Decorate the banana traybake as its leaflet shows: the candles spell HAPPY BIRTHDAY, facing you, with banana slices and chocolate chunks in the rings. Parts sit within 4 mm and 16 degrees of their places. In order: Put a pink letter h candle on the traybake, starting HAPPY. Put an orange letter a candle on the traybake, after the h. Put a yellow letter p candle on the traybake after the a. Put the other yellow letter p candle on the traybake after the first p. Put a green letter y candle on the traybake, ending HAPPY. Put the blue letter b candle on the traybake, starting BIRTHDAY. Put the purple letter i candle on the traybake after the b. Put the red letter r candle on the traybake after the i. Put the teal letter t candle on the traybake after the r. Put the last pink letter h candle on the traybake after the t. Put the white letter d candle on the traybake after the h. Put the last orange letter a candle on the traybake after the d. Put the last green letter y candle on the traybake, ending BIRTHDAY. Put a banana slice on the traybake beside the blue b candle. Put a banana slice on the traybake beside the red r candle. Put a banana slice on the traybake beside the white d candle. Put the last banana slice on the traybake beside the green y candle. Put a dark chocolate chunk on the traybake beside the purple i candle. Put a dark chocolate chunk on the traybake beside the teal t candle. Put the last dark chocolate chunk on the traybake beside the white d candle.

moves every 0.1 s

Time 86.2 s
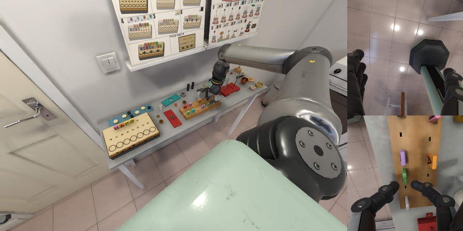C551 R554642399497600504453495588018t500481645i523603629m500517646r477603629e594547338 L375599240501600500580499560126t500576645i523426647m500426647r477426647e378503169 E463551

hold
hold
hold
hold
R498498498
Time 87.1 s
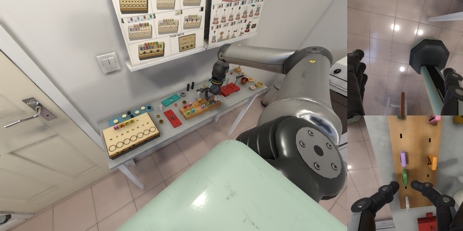C551 R553642399498600505453495588018t500481645i523603629m500517646r477603629e594547338 L375599240501600500580499560126t500576645i523426647m500426647r477426647e378503169 E463551

R500520500t500502500m500499500
R501521500t500505500m500495500
R501516499t500505500
R500509498t500505500m500495500
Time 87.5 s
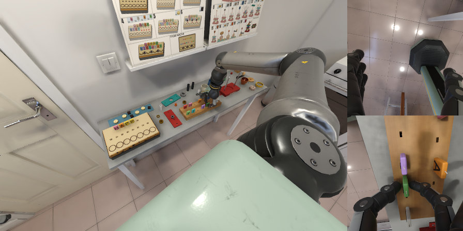C551 R553650399498600504453495588010t500485645i523603629m500513646r477603629e592548340 L375599240501600500580499560126t500576645i523426647m500426647r477426647e378503169 E463551

Rt500505500m500495500
Rt500505500m500495500
Rt500505500m500495500
R500497499t500506497i500499501m500490496r500499501
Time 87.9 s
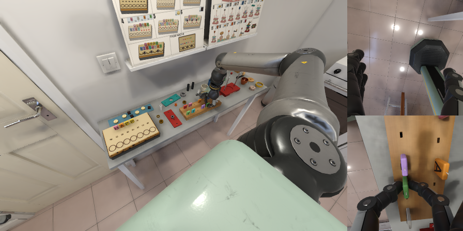C551 R553651399498600504453495588005t500489646i523603629m500511648r477603629e592549340 L375599240501600500580499560126t500576645i523426647m500426647r477426647e378503169 E463551

R500491499t500515492i500495504m500475486r500495504
R500483499t500524485i500494505m500463474r500494505
R499474499t500525485i500494505m500462473r500494505
R494468497t500525485i500494505m500462473r500494505
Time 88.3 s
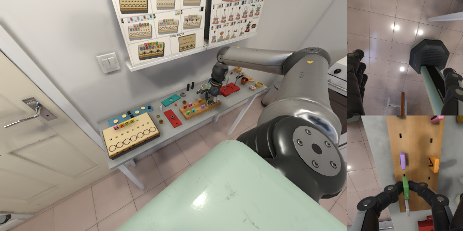C551 R553642399497600505453495588001t500491644i523597634m500509646r477597634e594548339 L375599240501600500580499560126t500576645i523426647m500426647r477426647e378503169 E463551

R476465491i500494505r500494505
R456467485i500493505r500493505
R442475482i500493504r500493504e477485516
R436485480499499500500i500494504r500494504e469486520
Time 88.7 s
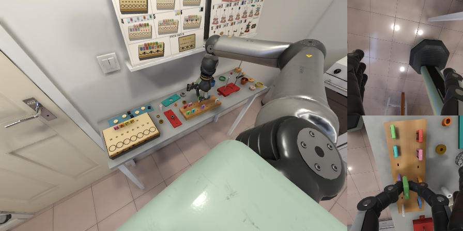C551 R532630393498600505452495588001t500491644i523588640m500509646r477588640e589544342 L375599240501600500580499560126t500576645i523426647m500426647r477426647e378503169 E463551

R434492479i500494504r500494504e463486521
R435497478i500494503r500494503
R435497479500499501500i500497501r500497501e454485519
R435499478e450484517
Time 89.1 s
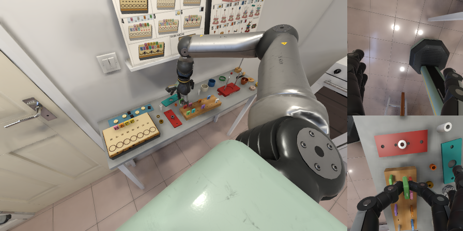C551 R504629384498600504451495587001t500491644i523583643m500509646r477583643e572537351 L375599240501600500580499560126t500576645i523426647m500426647r477426647e378503169 E463551

R435498479500499500500i500497501r500497501
R434499478500499500500i500495502r500495502
R435499479500499501500
R435499479500499501500e441497504
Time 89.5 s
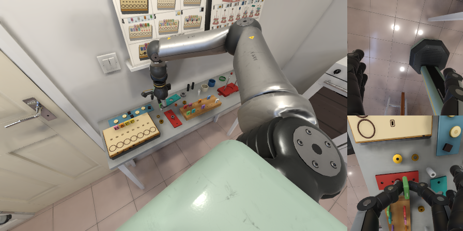C551 R475629375498600504450495587001t500491644i523579644m500509646r477579644e548535356 L375599240501600500580499560126t500576645i523426647m500426647r477426647e379503169 E463551

R435500479e436496499
R436501479
R439508480500499501500
R448515483
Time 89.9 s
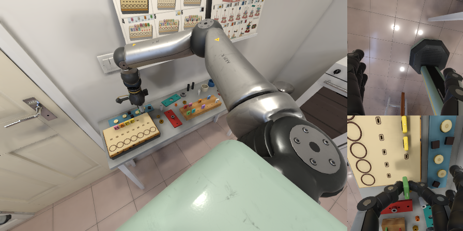C551 R447632367498600504449496586001t500491644i523578645m500509646r477578645e521535355 L375599240501600500580499560126t500576645i523426647m500426647r477426647e379503169 E463551

R469520490
R490521497
R501513500
hold
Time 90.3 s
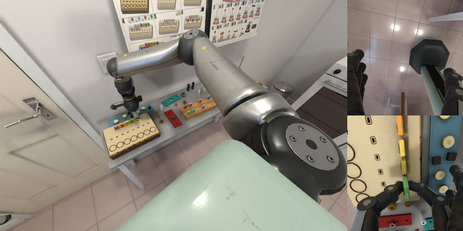C551 R442639365498600504449496586001t500491644i523578645m500509646r477578645e512541353 L375599239501600500580499560126t500576645i523426647m500426647r477426647e379503169 E463551

hold
hold
hold
hold
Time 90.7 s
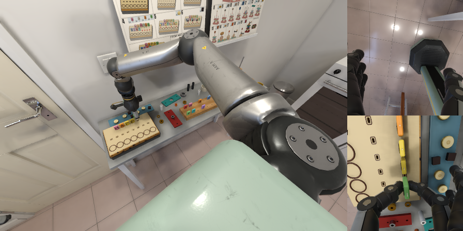C551 R442639365497600504449495586001t500491644i523578645m500509646r477578645e512541353 L375599239501600500580499560126t500576645i523426647m500426647r477426647e379503169 E463551

R502500500
R503500501
hold
hold
hold
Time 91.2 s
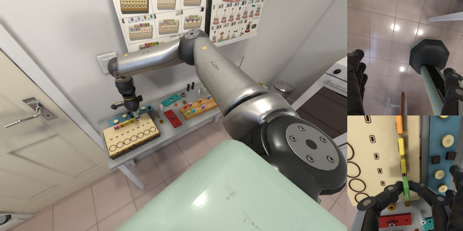C551 R442639365497600504449495586001t500491644i523578645m500509646r477578645e513541353 L375599239501600500580499560126t500576645i523426647m500426647r477426647e379503169 E463551

R502502499
R502504499
R501504501
R500502503
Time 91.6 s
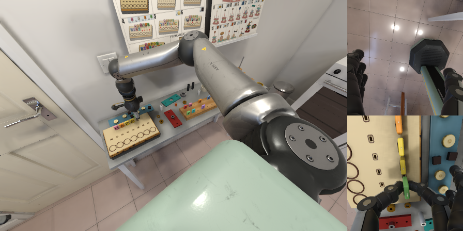C551 R442641366497600504449495586001t500491644i523578645m500509646r477578645e512542353 L375599239501600500580499560126t500576645i523426647m500426647r477426647e379503169 E463551

R501501501
R502501498
R503501496
R504501496
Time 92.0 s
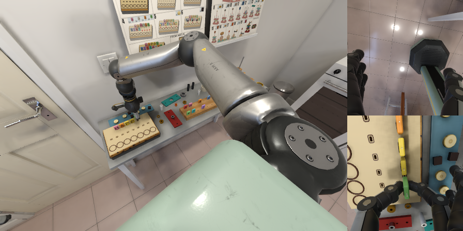C551 R442641365497600504449495586001t500491644i523578645m500509646r477578645e512542353 L375599239501600500580499560126t500576645i523426647m500426647r477426647e379503169 E463551

R501501500e495497498
R499501504e492498497
R500500502t500524486m500461472e494502498
R502500499
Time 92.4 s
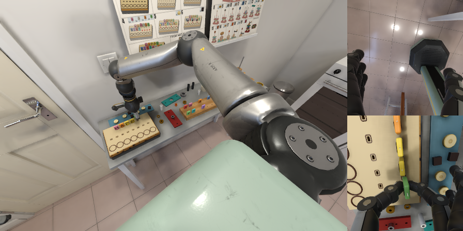C551 R442642366498600504449495586001t500491644i523578645m500509646r477578645e512541353 L375599239501600500580499560126t500576645i523426647m500426647r477426647e379503169 E463551

hold
hold
hold
R501504499
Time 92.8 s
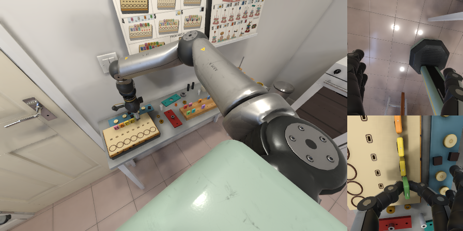C551 R442642366497600504449495586001t500491644i523578645m500509646r477578645e512541353 L375599239501600500580499560126t500576645i523426647m500426647r477426647e379503169 E463551

R501508499t500518491m500469481
R502508499t500506497m500488495
R502506499t500499500m500500501
R502504499m500501500
